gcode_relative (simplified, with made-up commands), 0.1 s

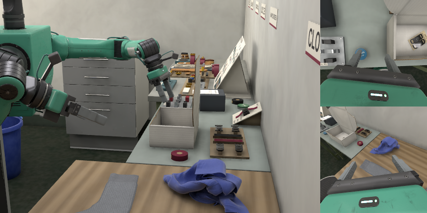R 386 -571 218, 78 36 -51, 49 -86 14, 110. L 613 72 100, 37 -14 -92, -38 -92 -1, 72. Base. Camera 512 -1534 513, 4 96 -27, 100 -4 0

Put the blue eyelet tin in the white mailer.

T2 G91 G1 X0.5 Y11.9 Z-11.1 A-0.1 B-0.2 C2.7 S72.2
